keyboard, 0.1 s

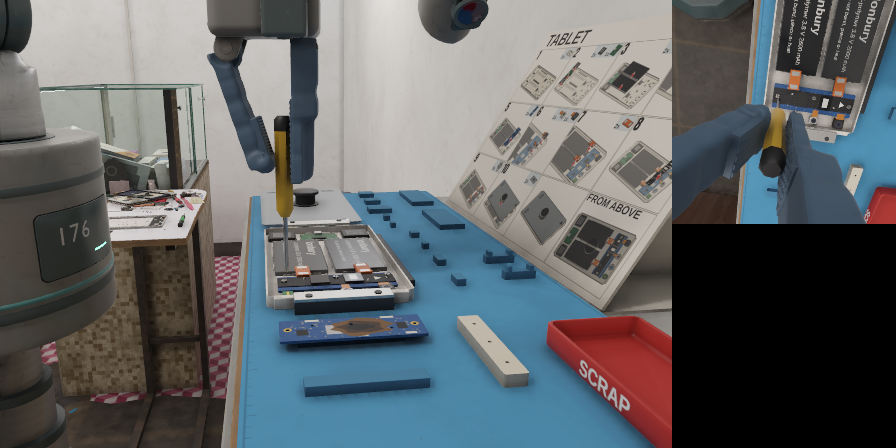R -37 73 454, 0 100 0, 100 0 -1, 12. Base. Camera 203, 0 26 97, 100 0 0

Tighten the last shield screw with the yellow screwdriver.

> d9 w4 q13 x9
